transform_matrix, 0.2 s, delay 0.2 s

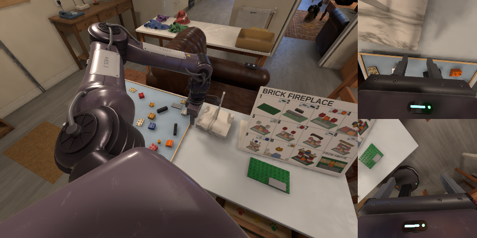R 471 -302 353, 3 -2 -100, -9 -100 1, 110. L 434 395 74, 0 0 -100, -86 -51 0, 46. Base. Head 54 50. Camera 100 63 637, 37 51 -77, 81 -59 0
right matrix: 0.995 -0.093 0.031 0.471 -0.093 -0.996 -0.015 -0.302 0.032 0.012 -0.999 0.353; gripper: 0.110
left matrix: 0.510 -0.860 0.002 0.434 -0.860 -0.510 -0.003 0.395 0.004 0.000 -1.000 0.074; gripper: 0.046
base: 0.000 0.000 0.000
head: 0.941 0.881

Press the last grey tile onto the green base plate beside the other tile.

right matrix: 0.995 -0.093 0.031 0.472 -0.093 -0.996 -0.015 -0.302 0.032 0.012 -0.999 0.353
left matrix: 0.518 -0.855 0.000 0.441 -0.855 -0.518 -0.004 0.498 0.003 0.002 -1.000 0.079
head: 0.940 0.880
